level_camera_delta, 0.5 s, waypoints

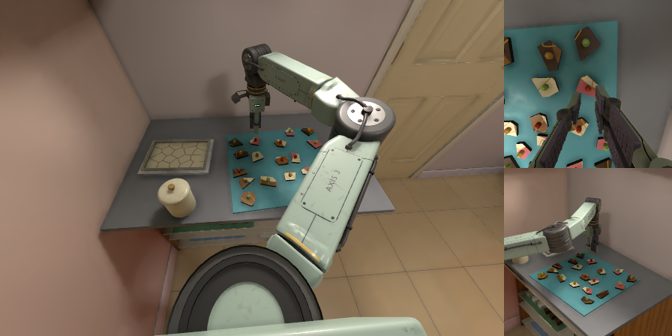R 15 453 585, 0 100 0, -7 0 100, 22. Base. Camera 542, 0 77 64, 100 0 0

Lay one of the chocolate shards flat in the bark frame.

R500553501500500500500 B500500500
